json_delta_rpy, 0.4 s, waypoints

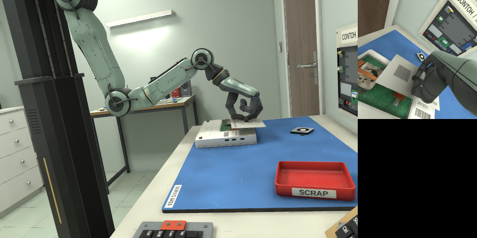R 618 82 63, 0 0 -100, 99 11 0, 2, tips 22 39 128, 26 67 131, 8 54 76, -14 51 67. Base. Camera 723 -813 273, -36 91 -19, 93 34 -14

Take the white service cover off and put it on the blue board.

{"arm": {"position": {"x": 61.0, "y": -77.6, "z": 0.5}, "rotation": {"roll": -0.3, "pitch": -0.2, "yaw": -1.5}, "grip": 0.00, "thumb": {"thumb_x": 2.2, "thumb_y": 15.6, "thumb_z": -7.2}, "index": {"index_x": 3.0, "index_y": -16.0, "index_z": -11.0}, "middle": {"middle_x": 0.0, "middle_y": -0.3, "middle_z": 0.1}, "ring": {"ring_x": 0.0, "ring_y": 1.0, "ring_z": 0.0}}, "base": {"forward": -0.2, "left": 0.0, "turn_left": 0.0}}
